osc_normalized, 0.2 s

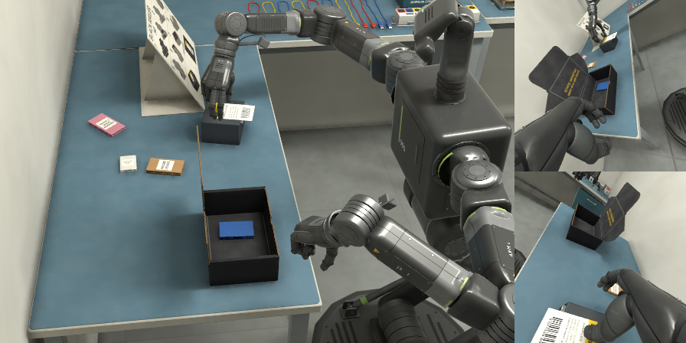R 482 -351 130, 0 -1 -100, 46 89 0, 72, tips 15 3 124, 24 90 126, 6 90 125, -10 40 66, -21 39 60. L 364 270 169, 0 0 -100, -50 87 0, 30, tips 15 -24 124, 24 -70 125, 6 -69 125, -10 -40 66, -22 -40 59. Base. Camera 642 1168 1175, -13 -76 -64, -99 16 1

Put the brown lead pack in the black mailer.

[0.012, -0.004, -0.007, 0.001, 0.003, 0.000, -0.50, 0.000, 0.000, 0.000, 0.000, 0.000, 0.000, 0.000, 0.000, 0.000, 0.000, 0.000, 0.000, 0.000, 0.000, 0.000, 0.012, -0.004, -0.003, 0.000, 0.000, 0.000, 0.37, 0.000, 0.000, 0.000, 0.000, 0.000, 0.000, 0.000, 0.000, 0.000, 0.000, 0.000, 0.000, 0.000, 0.000, 0.000, 0.202, -0.096, 0.131]
